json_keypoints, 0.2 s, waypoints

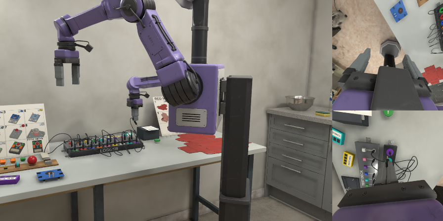R 499 -470 176, -1 -3 -100, -88 48 -1, 5. L 536 150 429, 0 0 -100, 0 -100 0, 94. Base. Camera -127 1146 503, 26 -95 -16, -97 -26 1
{"right": {"points": [500.3, -465.5, 295.8, 510.1, -475.6, 176.0, 487.7, -463.5, 175.8]}, "left": {"points": [536.0, 150.4, 549.0, 536.2, 93.5, 428.9, 536.2, 207.5, 429.0]}, "base": [0.0, 0.0, 0.000]}

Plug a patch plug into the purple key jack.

{"right": {"points": [557.1, -489.8, 286.1, 583.8, -474.7, 169.7, 567.1, -463.5, 169.0]}, "left": {"points": [536.7, 150.4, 548.8, 536.7, 93.5, 428.7, 536.6, 207.5, 428.9]}}
